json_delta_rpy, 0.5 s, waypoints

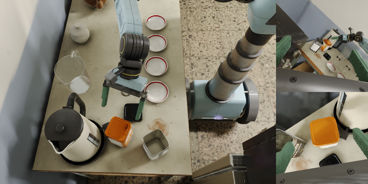R 422 -581 1076, 60 -22 -77, -36 -93 -1, 110. L 364 79 1233, 47 -88 -7, -80 -45 40, 110. Camera 667 -494 1711, -43 -5 -90, -3 100 -4

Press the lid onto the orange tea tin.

{"right": {"position": {"x": -10.3, "y": 4.4, "z": 15.7}, "rotation": {"roll": 0.1, "pitch": 0.2, "yaw": 0.0}}, "left": {"position": {"x": 0.3, "y": -0.1, "z": -0.2}}}
